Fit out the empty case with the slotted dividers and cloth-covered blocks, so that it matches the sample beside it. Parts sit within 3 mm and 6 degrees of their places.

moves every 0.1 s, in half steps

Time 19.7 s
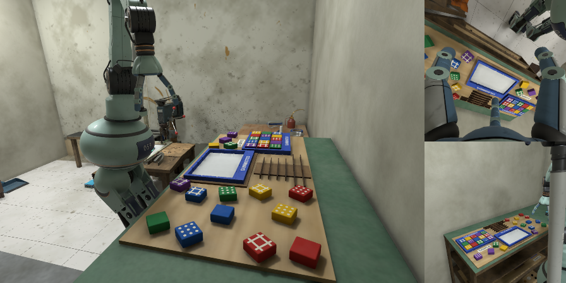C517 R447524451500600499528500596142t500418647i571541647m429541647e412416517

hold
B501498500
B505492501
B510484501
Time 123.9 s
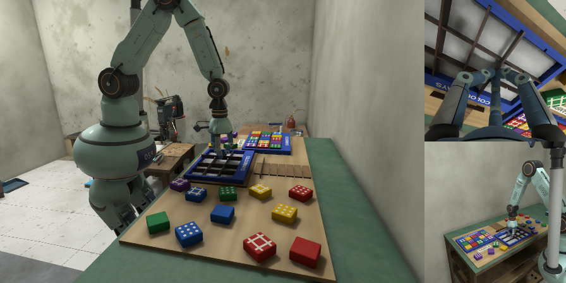C517 R505579469500600498528502596000t500491646i505504645m495504645e467439480

R500508500
R500510498m528483475
R500510500
R500508500
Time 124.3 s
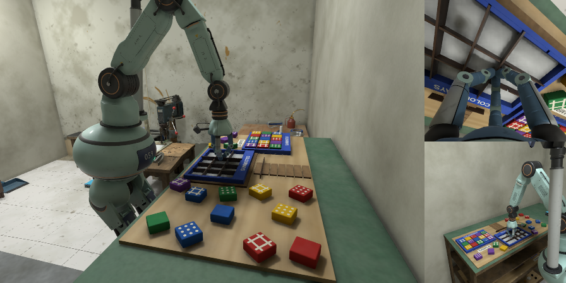C517 R504581469500600498528502596000t500491645i505504645m495504645e468440479

R500508500
R500506500
hold
hold
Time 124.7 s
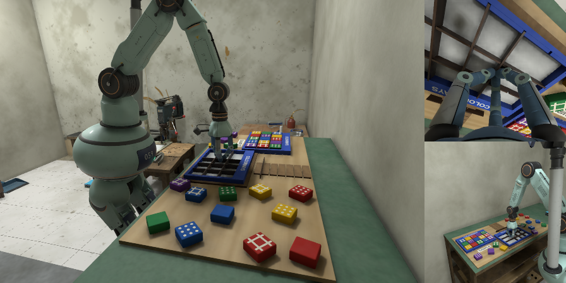C517 R504582469500600498528502596000t500492645i505504645m495504645e469441479

Rt500519489i478486482m522486482
Rt500507497i492495495m508495495
Rt500499500i501500500m499500500
Rt500497500i503501500m498502500
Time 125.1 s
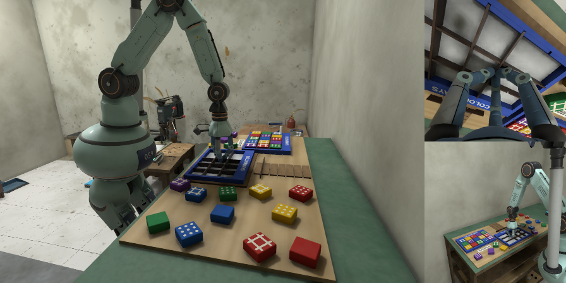C517 R504582469500600498528502596001t500490646i506505646m494505646e469441479

Rt500495500i504502500m496502500
Rt500491500i508504500m492503500
Rt500492500i508503501
Rt500496500m494502501
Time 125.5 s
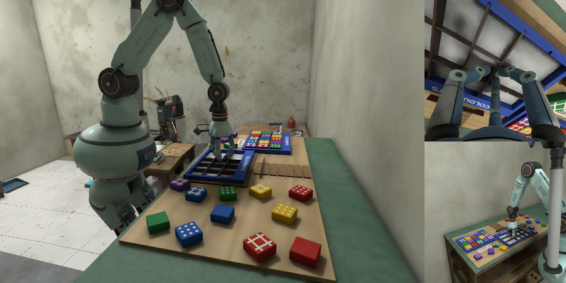C517 R505582469500600498528502596016t500481646i512508646m487508645e469441479

R500498500i506502501
R500480500500502500500i506502501m496502501
R502460500500506500500i506502501m496502501
R508460496500516500500i502501501m498501501
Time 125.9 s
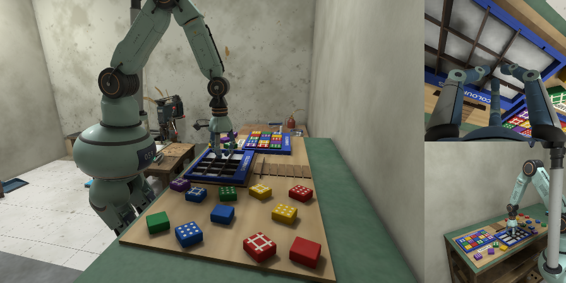C517 R505577469500600498531502595023t500481646i517510647m483510647e466438480

R518474490500528500500
R534486482500544500500i499499500m501500500
R548490476500556500500
R552496472500562500500
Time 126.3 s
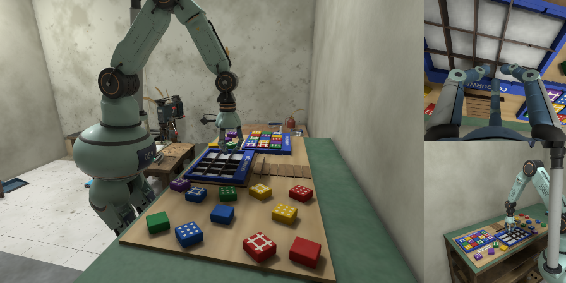C517 R513573465500600498562502578022t500481646i517510647m484510647e466438479

R552500472500564500500
R554500470500564500500
R554500470500562498500
R554502472500564498500
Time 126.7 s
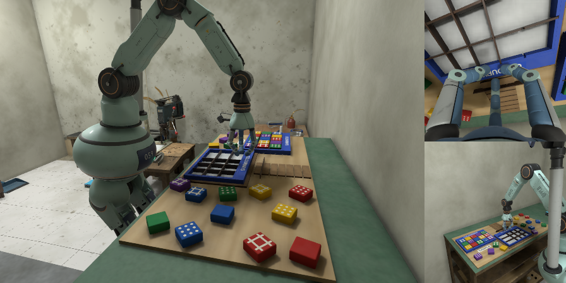C517 R525573458499600499592501540022t500481646i517509647m484510647e471444476

R552502472500564498500
R554500470500564498500
R554502472500562498500
R548506474500558498500
